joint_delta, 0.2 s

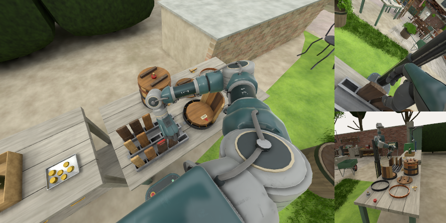R joints 66 53 -96 114 -83 93 58, 304 -182 243, 0 -1 -100, -100 -7 0, 32, tips 15 23 124, 24 70 125, 7 70 126, -10 40 66, -22 39 60. Torso joints 898. Base. Head -31 58. Camera 112 -41 835, 45 -28 -85, -52 -85 0

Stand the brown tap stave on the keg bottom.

R478415507470501470578500t500500500i500500500m500500500r500500499l500500500 B500500500
